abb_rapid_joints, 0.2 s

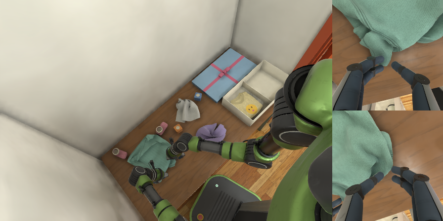R joints -15 -6 80 32 -45 126, 437 -85 48, 0 0 -100, -63 -78 0, 16, tips 0 -17 145, 12 16 146, -12 16 146. L joints -13 13 58 34 -92 56, 452 70 47, -1 0 -100, -66 -75 0, 15, tips 0 17 145, 12 -16 147, -12 -15 147. Torso joints 795. Base. Camera 185 80 1257, 35 -29 -89, -83 -54 -15
T_ROB_R: MoveAbsJ [-14.7,-5.5,79.9,32.3,-45.1,126.5], vmax, fine, tool0;
T_ROB_R: g_MoveTo 16.1;
T_ROB_R: Set_thumb [0.0,-16.9,145.4];
T_ROB_R: Set_index [11.5,16.4,146.3];
T_ROB_R: Set_middle [-11.5,16.1,146.4];
T_ROB_L: MoveAbsJ [-13.3,12.8,57.9,34.3,-92.2,56.4], vmax, fine, tool0;
T_ROB_L: g_MoveTo 15.4;
T_ROB_L: Set_thumb [0.0,16.9,145.4];
T_ROB_L: Set_index [11.5,-15.9,146.7];
T_ROB_L: Set_middle [-11.5,-15.4,146.6];
Set_torso [795.3];
Set_base [0.0,0.0,0.0];

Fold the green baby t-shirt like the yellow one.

T_ROB_R: MoveAbsJ [-14.0,-4.4,74.9,34.5,-41.5,123.4], vmax, fine, tool0;
T_ROB_R: g_MoveTo 15.5;
T_ROB_R: Set_thumb [0.0,-16.8,145.8];
T_ROB_R: Set_index [11.5,17.1,146.2];
T_ROB_R: Set_middle [-11.5,15.7,146.0];
T_ROB_L: MoveAbsJ [-13.4,15.2,50.3,33.4,-89.1,51.3], vmax, fine, tool0;
T_ROB_L: g_MoveTo 15.6;
T_ROB_L: Set_thumb [0.0,17.1,145.5];
T_ROB_L: Set_index [11.5,-15.6,146.8];
T_ROB_L: Set_middle [-11.5,-15.7,146.8];
Set_base [0.0,0.2,0.0];
